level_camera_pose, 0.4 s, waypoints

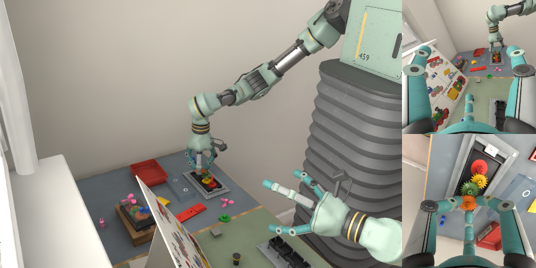R 4 676 1017, 0 100 0, -91 0 -42, 29, tips 0 -22 145, 19 11 145, -19 11 145. L 187 491 629, -75 7 66, 63 -23 74, 142, tips 0 82 147, 71 -41 147, -71 -41 147. Base. Camera 723, 0 47 88, 100 -1 0
R501669504500600500409500458029t500500500i500500500m500500500 L547623407425507566563477574142t500500500i500500500m500500500 B500500500

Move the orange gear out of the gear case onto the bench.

R501666505500600500410500457013t500505498i493495497m509495497
